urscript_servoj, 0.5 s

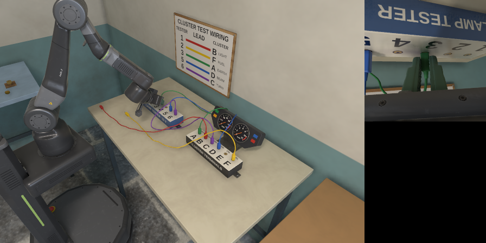R joints 32 37 100 84 32 -116, 546 -174 67, 74 16 -65, -22 98 0, 11. Torso joints 419. Base. Camera -137 -973 761, 57 54 -62, 68 -74 -2
servoj([0.5629, 0.6434, 1.7388, 1.4671, 0.5672, -2.0195])
rq_move(229)
set_torso([0.419])
set_base([0.000, 0.000, 0.0000])

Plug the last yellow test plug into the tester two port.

servoj([0.5723, 0.6238, 1.7514, 1.4533, 0.5751, -2.0098])
rq_move(194)
